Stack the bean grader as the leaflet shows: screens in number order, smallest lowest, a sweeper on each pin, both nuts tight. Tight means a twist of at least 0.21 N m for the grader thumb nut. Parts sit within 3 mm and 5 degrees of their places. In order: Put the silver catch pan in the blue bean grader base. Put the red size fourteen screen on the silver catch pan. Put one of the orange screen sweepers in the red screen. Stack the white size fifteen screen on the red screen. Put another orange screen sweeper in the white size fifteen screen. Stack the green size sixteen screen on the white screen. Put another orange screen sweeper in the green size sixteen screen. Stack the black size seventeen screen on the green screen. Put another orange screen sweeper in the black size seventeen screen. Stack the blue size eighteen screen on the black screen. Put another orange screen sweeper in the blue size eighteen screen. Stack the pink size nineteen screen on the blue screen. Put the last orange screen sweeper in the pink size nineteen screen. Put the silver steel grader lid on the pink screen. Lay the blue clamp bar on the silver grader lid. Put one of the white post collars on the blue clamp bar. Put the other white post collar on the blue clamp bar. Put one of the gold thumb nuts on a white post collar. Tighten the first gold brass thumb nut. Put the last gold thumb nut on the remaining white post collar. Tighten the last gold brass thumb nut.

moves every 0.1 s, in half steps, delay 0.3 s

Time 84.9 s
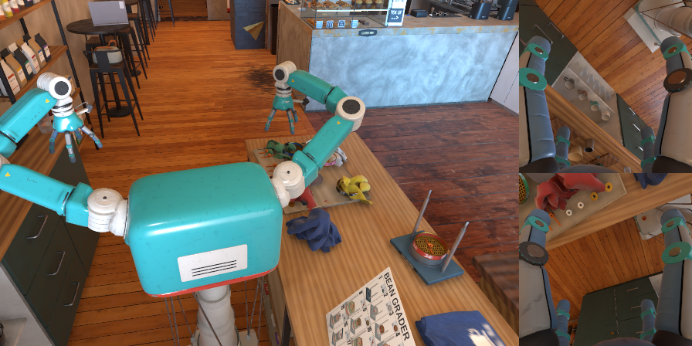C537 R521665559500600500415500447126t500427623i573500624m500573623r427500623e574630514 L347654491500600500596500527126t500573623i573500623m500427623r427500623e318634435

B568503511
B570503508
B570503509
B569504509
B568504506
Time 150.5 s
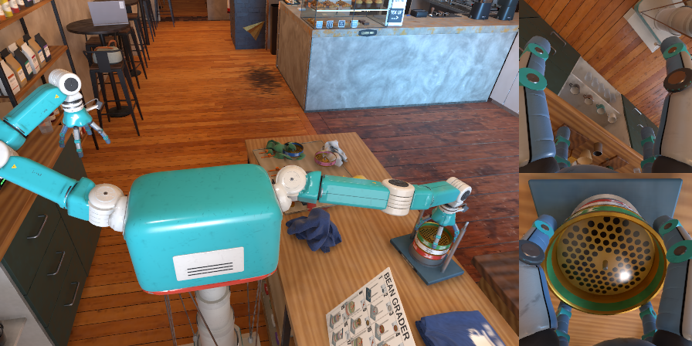C537 R667735474500600500454500411120t500433624i566500624m500567624r433500624e602666446 L352655497500600499598500519126t500573623i573500623m500427623r427500623e319634442

R500498500r498500499
R500494500
R500476500r499500500
R498458499 L499498497
R498452499e499482488
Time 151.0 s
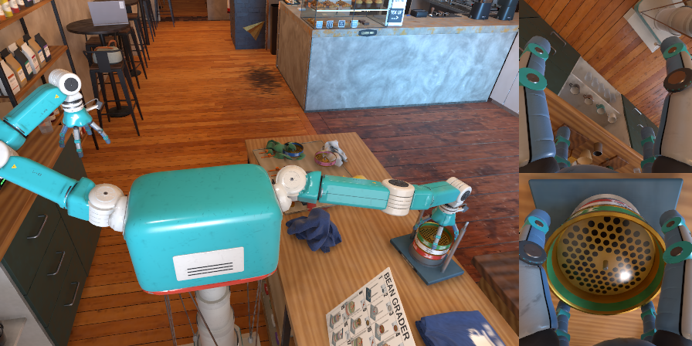C537 R667735474500600500454500411126t500427623i572500623m500572623r428500623e602666446 L352655497500600499598500519126t500573623i573500623m500427623r427500623e319634442

R500458500
R500478500
R500492500
hold
R501498498500498500500
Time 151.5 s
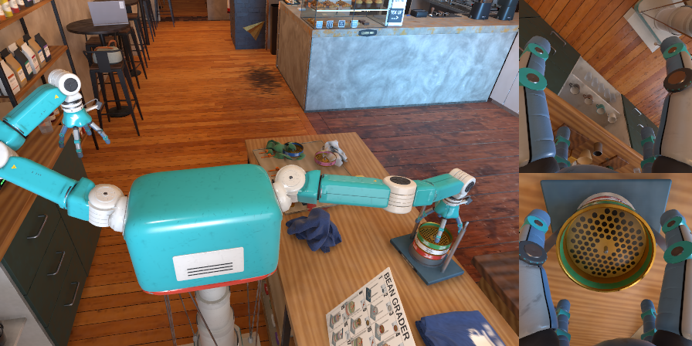C537 R667725474500600500454500411126t500427623i572500623m500573623r427500623e602662444 L352655497500600499598500519126t500573623i573500623m500427623r427500623e319634442

hold
R500498500
R500494500t500505500i495500500m500495500r505500500
R500474500t500512500i488500500m500488500r512500500 L500498500
R500450500t500512500i489500500m500488500
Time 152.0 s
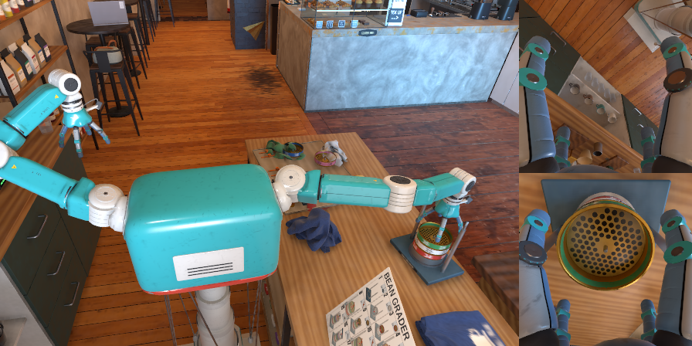C537 R667725474500600500455500411126t500427623i572500623m500573623r427500623e602662444 L352655497500600499598500519126t500573623i573500623m500427623r427500623e319634442

R498422499t500510499i490500499m500489499r510500499
R497402501t500506500i490500500m500489500r510500500
R492396507t500505500i489500500m500489500r511500500
R479410518499498502500t500505500i488500500m500488500r512500500
R454458539499488502500t500506500i489500500m500488500r511500500e493492478
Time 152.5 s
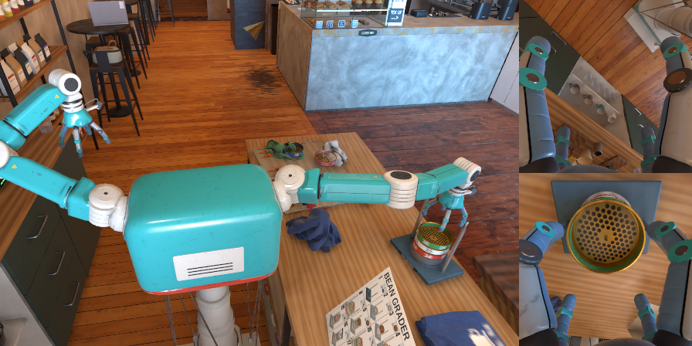C537 R667712474500600500455500411102t500442623i558500623m500557623r441500623e602657444 L352655497500600499598500519126t500573623i573500623m500427623r427500623e319634442

R434506556500480500500t500507500i489500500m500488500r511500500
R427528565500478500500t500508500i488500500m500488500r512500500
R423532568500478500500t500509500i488500500m500488500r512500500
R418532570500478500500t500498500i488500500m500488500r512500500
R419532568500478500500i487500500m500488500r513500500e503508506
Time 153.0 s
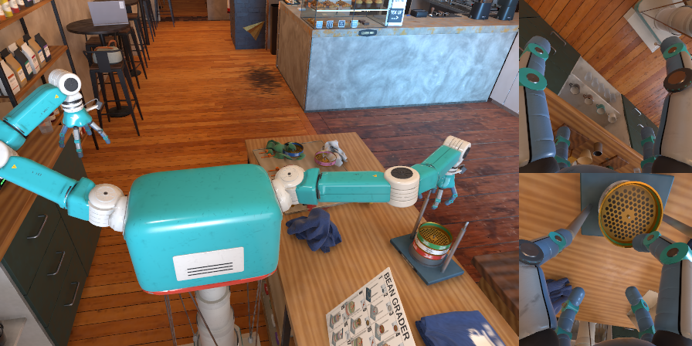C537 R657700484501600500464500407079t500448623i542500623m500540623r458500623e600651440 L352655497500600499598500519126t500573623i573500623m500427623r427500623e319634442

R422532570499478502500t500506499i494500498m500494498r506500498e503506515
R423532568502478501500t500523496i481500491m500481491r519500491e506504523
R421532569502480501500t500507500i497500500m500497500r504500500e506502531
R421532569502480501500t500507501i500500502
R423532568500478500500t500509502m500506504
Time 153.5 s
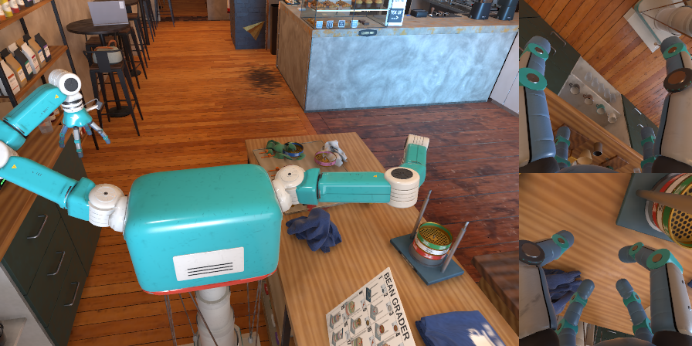C537 R634710504500600499485499401056t500455623i526500622m500525622r474500622e600652440 L352655497500600499598500519126t500573623i573500623m500427623r427500623e319634442

R422532565500478500500
R417530562500478500500t500507499i495500499m500496499r505500499
R411526557500478500500t500515493i478500489m500478489r523500489
R406522550502478501500t500502500i499500500m500499500r501500500
R403520542501480503500t500500502i507500503m500507503r493500503
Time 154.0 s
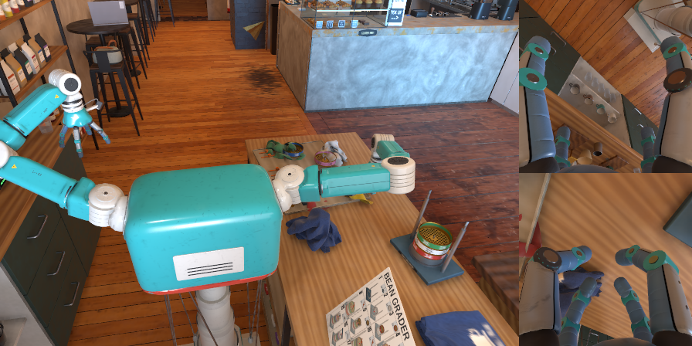C537 R613719523500600500505500400036t500473624i523500623m500523623r477500623e602650452 L352655497500600499598500519126t500573623i573500623m500427623r427500623e319634442

R402516536500480500500r487500505
R398516534500478500500i507500502m500507502
R396516533502478501500
R397516532502480501500
R397516532500480500500
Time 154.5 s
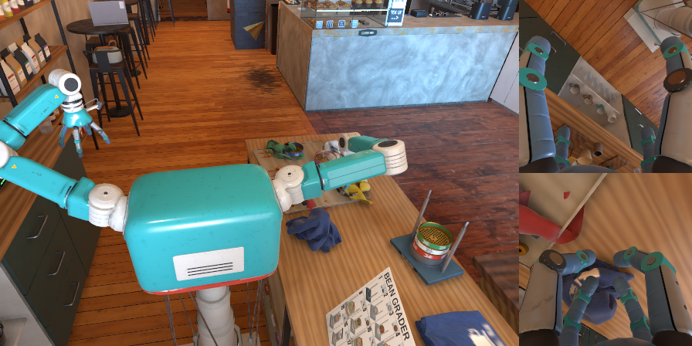C537 R586726536500600500526499403031t500477623i521500623m500521623r479500623e600646469 L352655497500600499598500519126t500573623i573500623m500427623r427500623e319634442

R397516532500478500500
R398514534500478500500
R398514534502478501500e446494585
R400516535501476503500e437496584
R402514541500476500500
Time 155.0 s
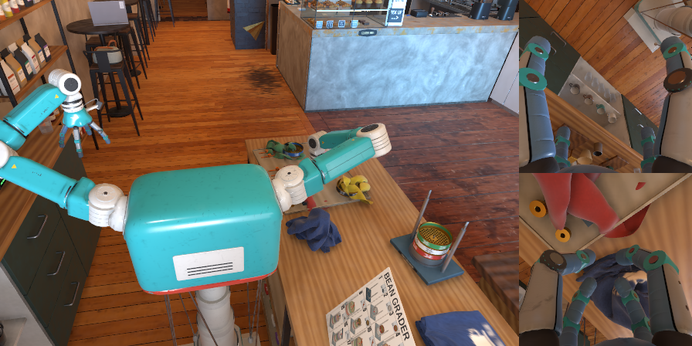C537 R557731546501600500545499411032t500477624i523500623m500523623r477500623e593643490 L352655497500600499598500519126t500573623i573500623m500427623r427500623e319634442

R406512550500478500500
R411510561502480501500
R418508570502480501500
R422506574500480500500
R425506578500480500500
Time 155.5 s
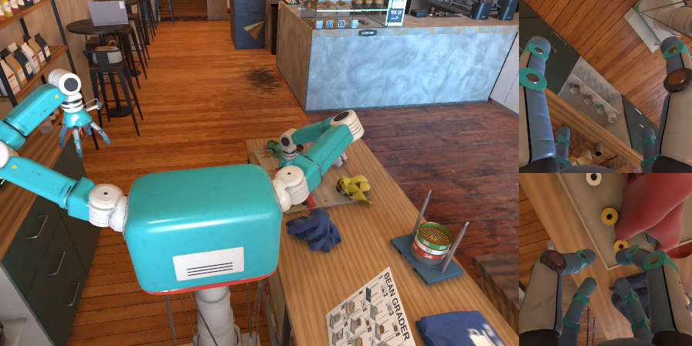C537 R530736558500600499563499422033t500477624i523500623m500523623r477500623e576644513 L352655497500600499598500519126t500573623i573500623m500427623r427500623e319634442

R427506579502480501500
R428506577502480501500
R432504573502480501500
R448502556502484501500
R467500537502490501500
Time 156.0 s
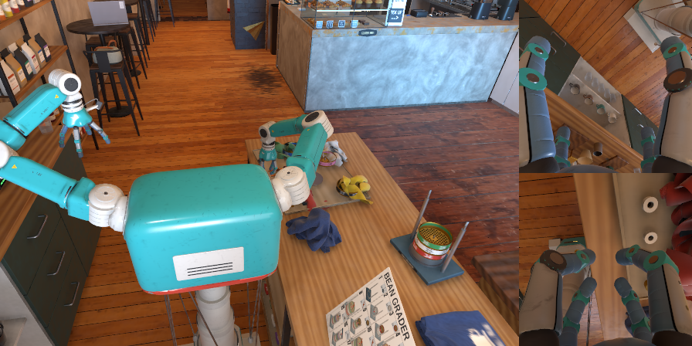C537 R509739580500600500577500436033t500477624i523500623m500523623r477500623e553652529 L352655497500600499598500519126t500573623i573500623m500427623r427500623e319634442

R487500516
R498498504
hold
hold
R502496496 B501500501
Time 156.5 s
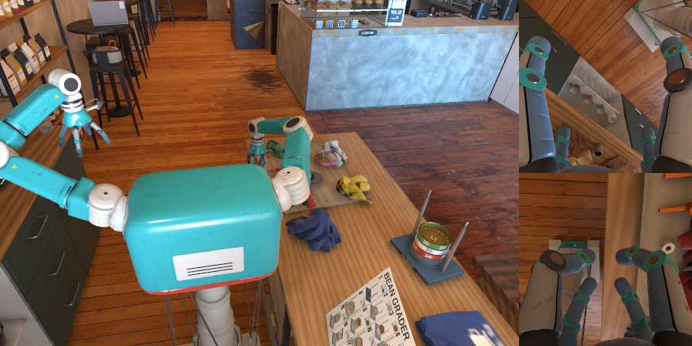C537 R499740591500600500583500444033t500477624i523500623m500523623r477500623e536661535 L352655497500600499598500519126t500573623i573500623m500427623r427500623e319634442

B511500504
B526500509
R496502507 B538500508
L497502514 B542499508
B539499508
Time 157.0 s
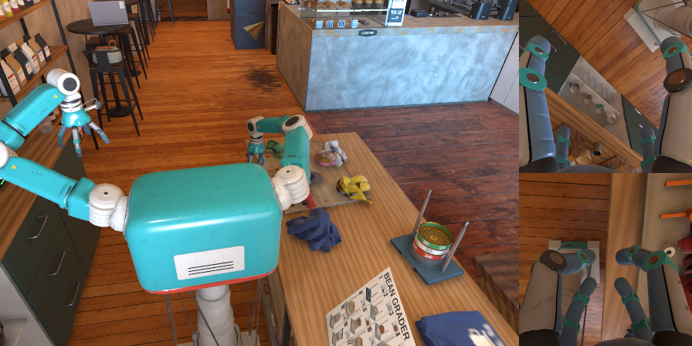C537 R496739594499600501584501446033t500477624i523500623m500523623r477500623e535661538 L350654497500600500598500521126t500573623i573500623m500427623r427500623e318634442

B529499506
B514500500
hold
hold
hold
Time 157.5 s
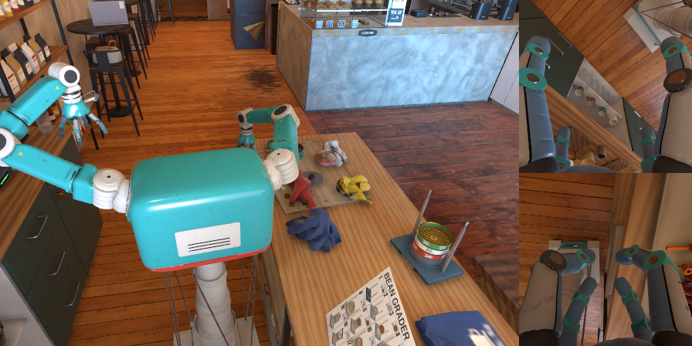C537 R485740615500600500586500449033t500477624i523500623m500523623r477500623e526661560 L343655514501600499597500524126t500573623i573500623m500427623r427500623e314634455

hold
hold
hold
hold
hold
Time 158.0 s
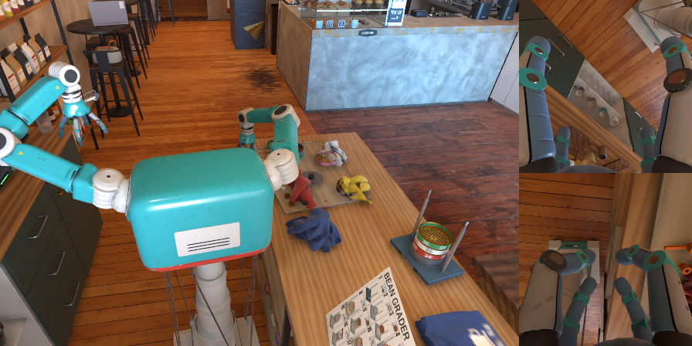C537 R486740616500600500586500449033t500477624i523500623m500523623r477500623e526661561 L344655514501600499597500524126t500573623i573500623m500427623r427500623e313634457

hold
R517504511
R536510521
R560518532
R580522538500498500500
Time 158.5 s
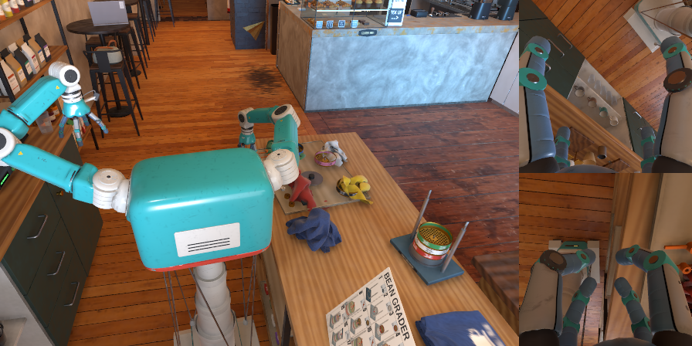C537 R486740616500600500586500449033t500477624i523500623m500523623r477500623e526661560 L344655514500600499597500524126t500573623i573500623m500427623r427500623e313634457

R594522527
R601518506500498500500
R601512484
R594506468
R572502470
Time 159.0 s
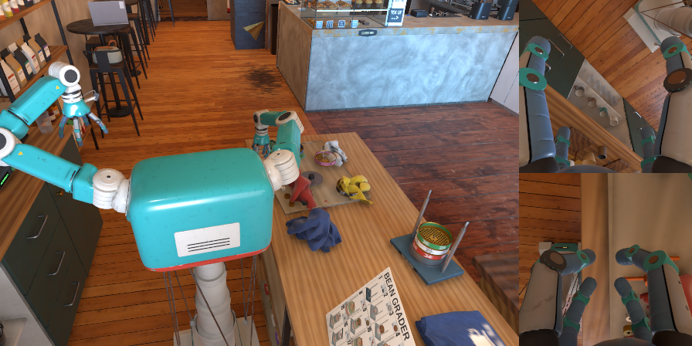C537 R507746623500600500586500449033t500477624i523500623m500523623r477500623e531668560 L344655514501600499597500524126t500573623i573500623m500427623r427500623e313634457

R548500478500498500500
R522500489
R506498497
hold
hold
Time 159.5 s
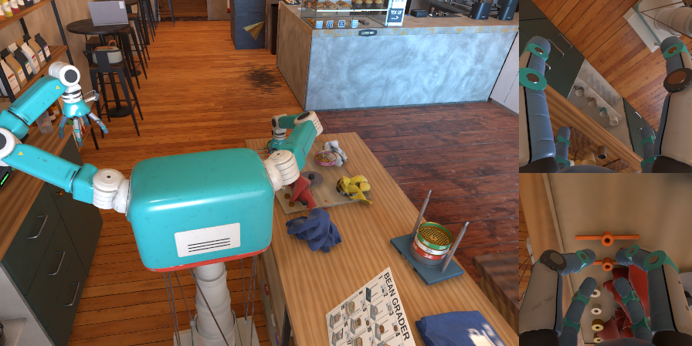C537 R526748617500600500587500450033t500477624i523500623m500523623r477500623e549665555 L344655514500600499597500524126t500573623i573500623m500427623r427500623e313634457

R499514506
R497536514
R495554513500498500500
R497560510
R500548504
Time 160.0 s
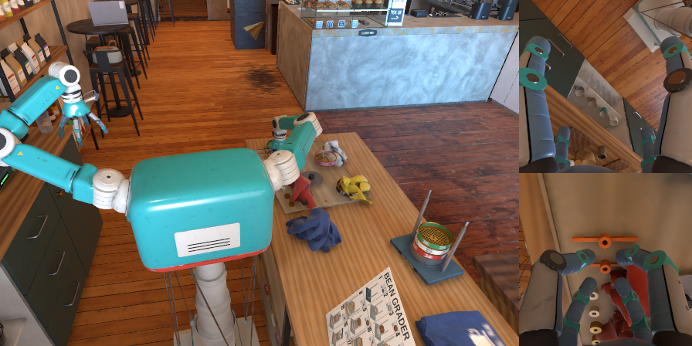C537 R526750618500600500587500450033t500477624i523500623m500523623r477500623e548666555 L344655513500600499597500524126t500573623i573500623m500427623r427500623e313634457

R500530500
R501512498
R501502498
hold
hold
